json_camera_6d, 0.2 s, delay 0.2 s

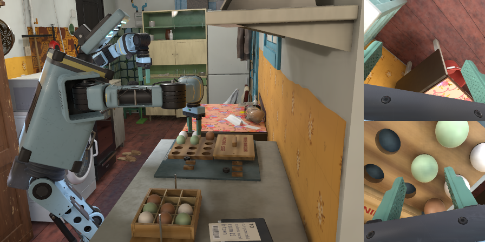R 59 47 1603, 4 97 25, -60 -17 78, 54. L -200 -221 1834, 4 97 25, -42 -22 88, 110. Base. Camera 540, -3 -97 -25
{"right": {"position": [0.059, 0.047, 1.603], "rotation": [-0.798, 0.185, -0.574, -0.601, -0.174, 0.780], "gripper": 0.054}, "left": {"position": [-0.200, -0.221, 1.834], "rotation": [-0.908, 0.137, -0.397, -0.419, -0.216, 0.882], "gripper": 0.110}, "base": [0.000, 0.000, 0.000]}

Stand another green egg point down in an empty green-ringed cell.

{"right": {"position": [0.059, 0.072, 1.609], "rotation": [-0.798, 0.185, -0.574, -0.601, -0.175, 0.780], "gripper": 0.054}, "left": {"position": [-0.201, -0.221, 1.833], "rotation": [-0.908, 0.137, -0.397, -0.419, -0.216, 0.882], "gripper": 0.110}, "base": [0.000, 0.000, 0.000]}
